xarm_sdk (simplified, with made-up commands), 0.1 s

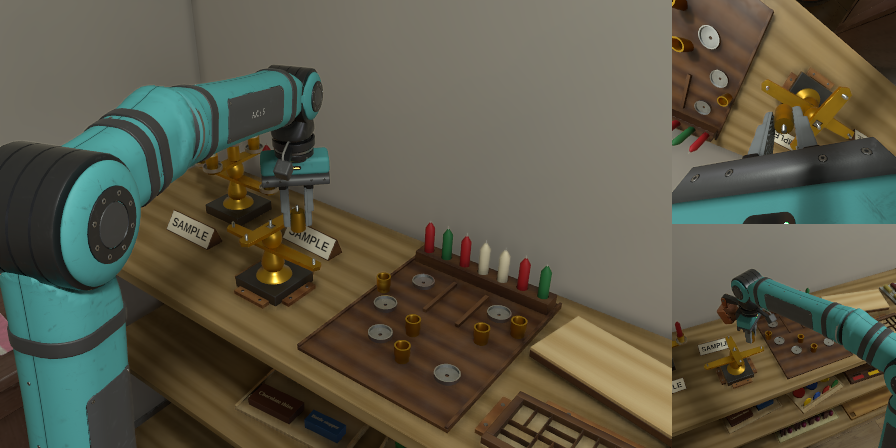R 613 275 165, 0 -1 -100, -77 64 0, 26. Camera -80 -537 782, 60 62 -51, 71 -70 -2
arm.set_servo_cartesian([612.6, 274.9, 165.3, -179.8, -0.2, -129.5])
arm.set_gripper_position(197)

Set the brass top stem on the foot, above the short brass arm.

arm.set_servo_cartesian([605.2, 325.4, 185.8, -180.0, -0.3, -121.7])
arm.set_gripper_position(0)
